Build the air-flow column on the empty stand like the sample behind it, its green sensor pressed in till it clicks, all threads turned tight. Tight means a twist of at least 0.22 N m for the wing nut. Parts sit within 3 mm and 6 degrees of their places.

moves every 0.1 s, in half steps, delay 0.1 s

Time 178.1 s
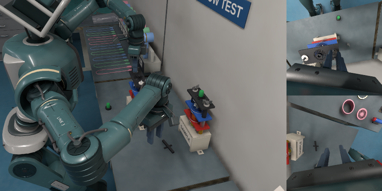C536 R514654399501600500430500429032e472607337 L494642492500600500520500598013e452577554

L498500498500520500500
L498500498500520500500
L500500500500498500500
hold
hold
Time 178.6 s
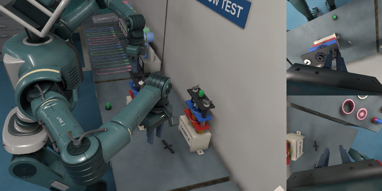C536 R514654399501600500430500429032e472607337 L494642492500600500530500595013e452578554

L500500500500498500500
hold
L500500500500502500500
L500500500500520500500
L500500500500540500500
L500500500500550500500
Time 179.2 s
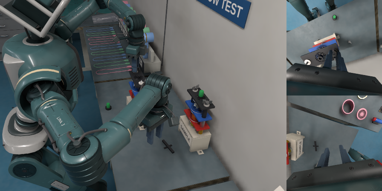C536 R514654399501600500430500429032e472607337 L494642492500600500537500593013e452579554

L500500500500550500500
L500500500500534500500
L500500500500514500500
hold
hold
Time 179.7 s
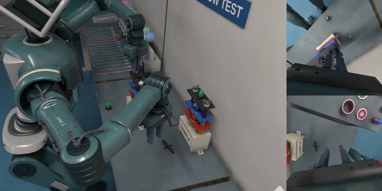C536 R514654399501600500430500429032e472607337 L494642492500600500562500579013e453581555

L500500500500522500500
L500500500500538500500
L500500500500530500500
hold
hold
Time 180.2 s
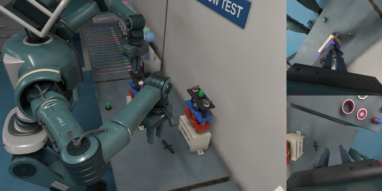C536 R514654399501600500430500429032e472607337 L494642492500600500575500566013e454582556

L500500500500502500512
hold
hold
hold
hold
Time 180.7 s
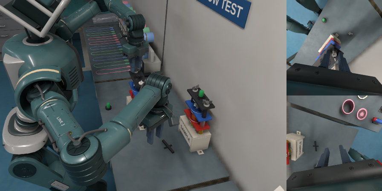C536 R514654399501600500430500429032e472607337 L494642492500600500575500566025e454583556

hold
L500480500
L500462504500500500523
L510460531500494500500e481484511
L518474561500486500500e472492528
L523496579500482500500
